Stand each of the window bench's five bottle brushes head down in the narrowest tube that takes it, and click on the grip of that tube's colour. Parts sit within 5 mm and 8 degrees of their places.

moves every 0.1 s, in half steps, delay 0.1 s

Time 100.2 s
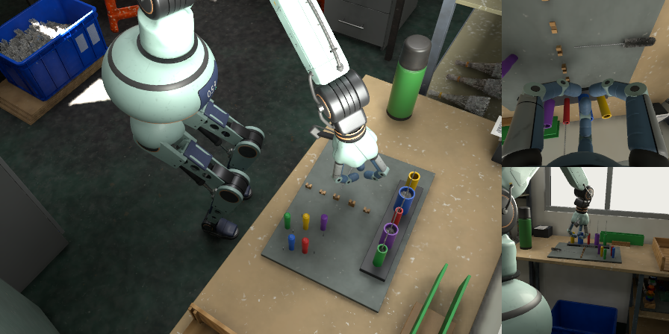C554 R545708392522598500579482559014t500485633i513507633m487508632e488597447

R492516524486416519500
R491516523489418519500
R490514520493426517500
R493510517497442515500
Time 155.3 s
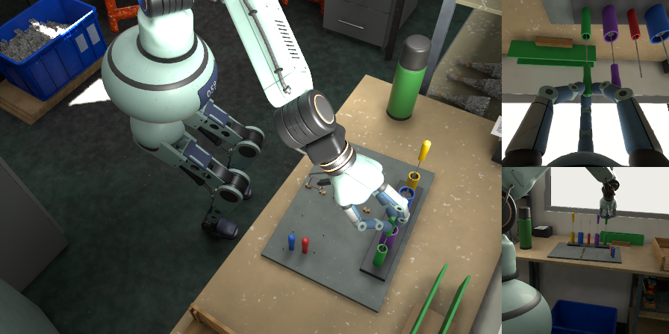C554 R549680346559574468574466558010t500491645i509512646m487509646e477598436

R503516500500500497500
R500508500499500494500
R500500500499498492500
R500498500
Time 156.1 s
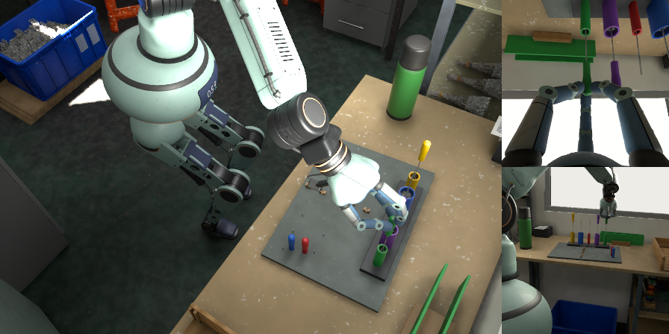C554 R549679346564570467572463559010t500490645i510511647m489508645e476597437

hold
R501500498501500498500
hold
R501502498
R503506500
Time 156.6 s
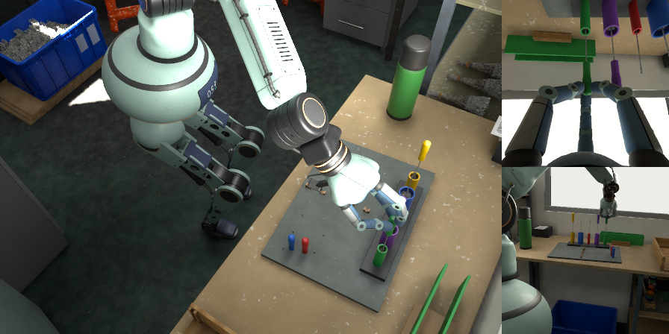C554 R549679346564570467572462559010t500490645i510511647m488508646e476597437

R503506500
R503504500
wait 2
Rt500511495i485490491m514491492
Rt500499500i499500500m501500500
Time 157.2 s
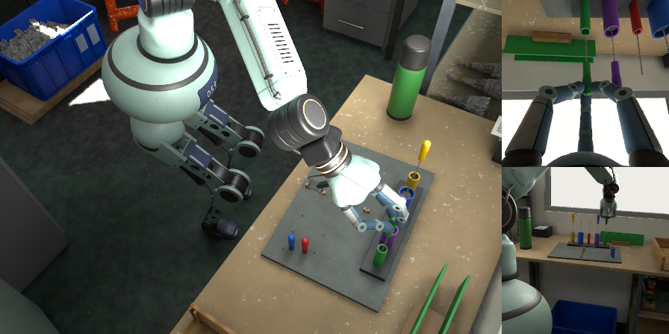C554 R549680346564570467572462559010t500490645i510511647m488508646e477597436

Rt500498500i502501500m498501500
Rt500496500i503502500m497502500
Rt500489500i509503499m492504499
Rt500487500i510502499m491504499
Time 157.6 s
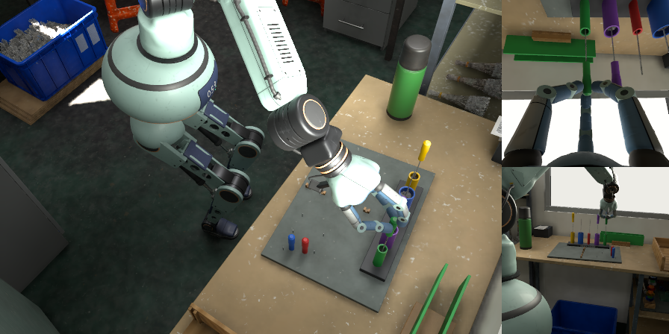C554 R550680346564569467571462559017t500487645i513513647m485510647e477598436

Rt500491501i507500500m494502500
Ri503499500m498501501
Rt500500501m500500501
Ri500499500
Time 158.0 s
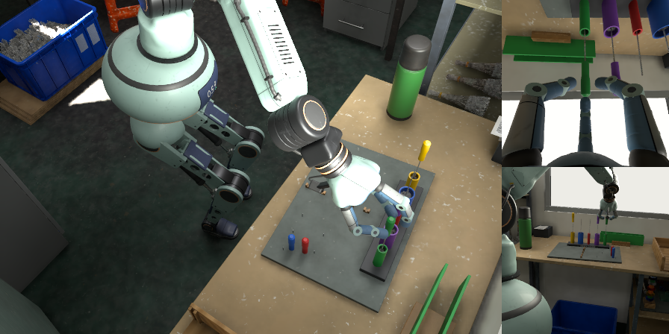C554 R550680346564569467571462559034t500476646i521513646m478513646e477598436

hold
hold
hold
R489488505
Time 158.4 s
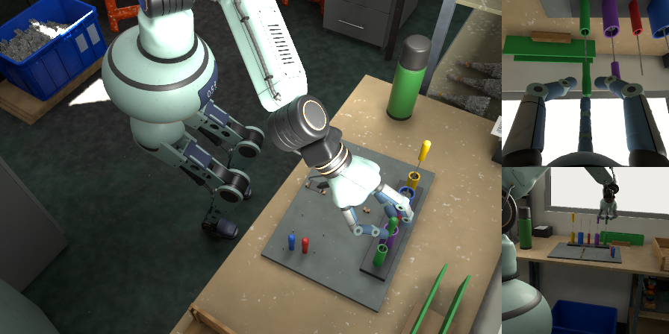C554 R550680346564569467571462559033t500476647i521513646m479512647e477598436

R477478511
R464472519505506504500
R458474521513514507500
R463490520517524510500
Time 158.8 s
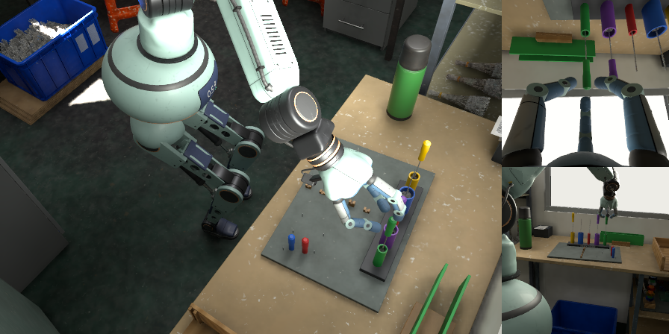C554 R545676348563570467573462557033t500476647i521513646m479512647e474593439

R471508516522530514500
R478522514525534516500
R480530510523536516500
R483534510521538515500
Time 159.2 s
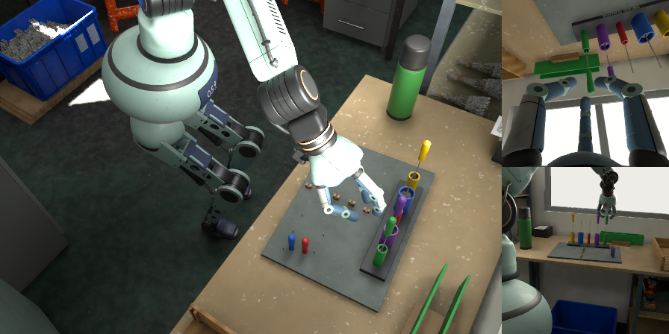C554 R538677352549581467586462534033t500476647i521512646m479512647e474589443

R487536511520540517500
R487538511516542519500
R489538509512544518500
R487536508507546517500
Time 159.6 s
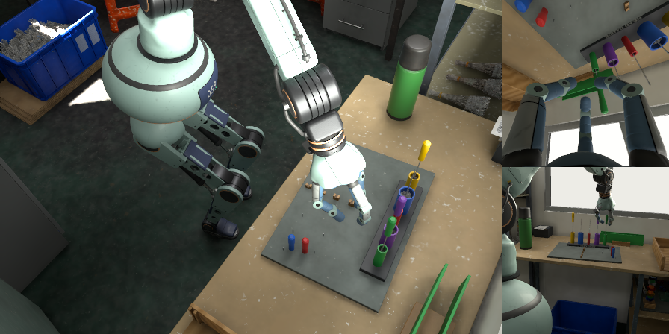C554 R533686354524592468596473497033t500476647i521512646m479512647e479593443

R486536509504548518500
R486538509502552518500
R486534509497554518500
R485534511491556516500
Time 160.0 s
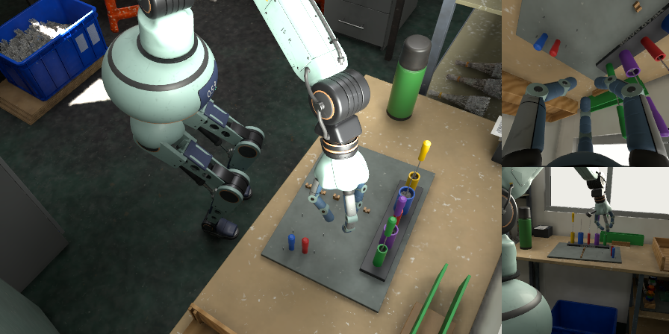C554 R530693356502594466593485466033t500476647i521512646m479512647e484598442

R485532511487558515500
R485530511482560514500
R486530512476560512500
R488528513470560511500
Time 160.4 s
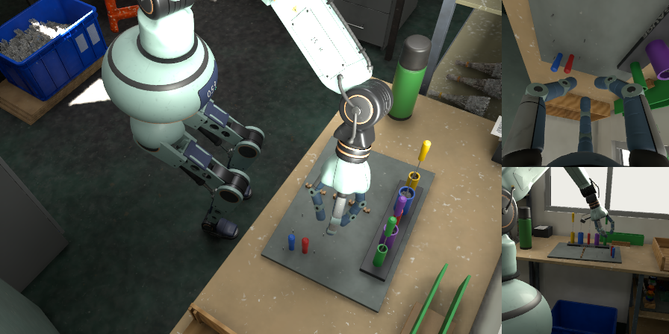C554 R525700358475589462571490431033t500476647i521512646m479512647e491605442

R487524515469558509500
R489520515470550508500
R493516513471540506500
R495510506478528504500
